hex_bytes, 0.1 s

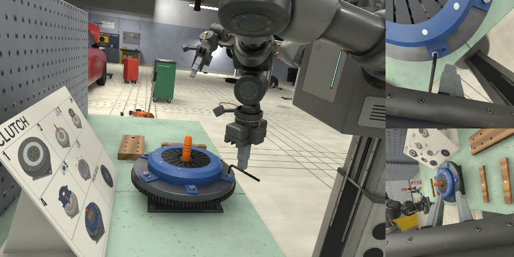R 15 87 1062, -25 58 -77, -15 76 63, 24. L 167 279 646, 9 99 9, 75 -12 65, 0. Base. Camera 406, 3 29 96, 99 -12 0

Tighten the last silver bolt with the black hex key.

800800800800800800C8A7C77B780381A7AD815FEF800800800
